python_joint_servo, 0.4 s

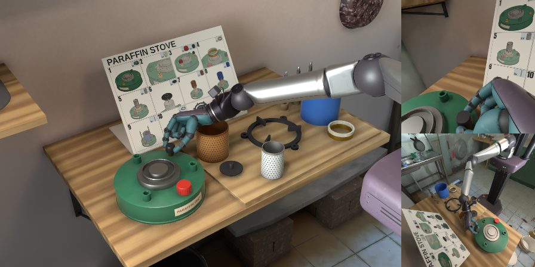R joints 20 106 77 54 -30 27 -19, 692 282 88, -24 72 -65, 92 38 7, 11, tips 15 30 124, 15 66 125, 6 45 63, -10 43 56, -22 42 51. Torso joints 805. Base. Camera -318 747 868, 73 -40 -56, -51 -86 -4
arm.servo_j([0.354, 1.854, 1.347, 0.949, -0.531, 0.477, -0.328])
arm.gripper.move(0.011)
arm.move_thumb(0.015, 0.030, 0.124)
arm.move_index(0.015, 0.066, 0.125)
arm.move_middle(0.006, 0.045, 0.063)
arm.move_ring(-0.010, 0.043, 0.056)
arm.move_little(-0.022, 0.042, 0.051)
torso.move(0.805)
base.move(0.000, 0.000, 0.000)

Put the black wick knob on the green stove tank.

arm.servo_j([0.374, 1.765, 1.252, 1.050, -0.561, 0.357, -0.239])
arm.gripper.move(0.027)
arm.move_thumb(0.015, 0.018, 0.124)
arm.move_index(0.015, 0.076, 0.126)
arm.move_middle(0.006, 0.044, 0.068)
arm.move_ring(-0.010, 0.041, 0.060)
arm.move_little(-0.022, 0.040, 0.054)
